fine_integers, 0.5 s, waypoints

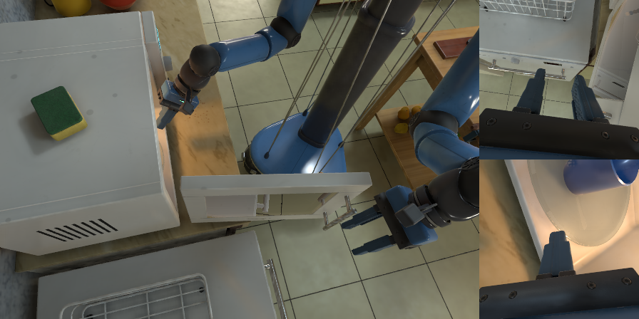R 589 -387 40, 59 -29 -75, 49 -61 62, 0. L 652 158 211, 48 -36 -80, -71 -69 -11, 40. Camera 874 -10 755, -39 -17 -90, -53 85 7
58937,-38727,3984,23421,9599,6383,0,65152,15843,21142,26052,-11546,9210,3965

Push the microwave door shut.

48210,-34317,5958,24992,10280,6145,4756,59540,9826,21990,24610,-10827,9548,0
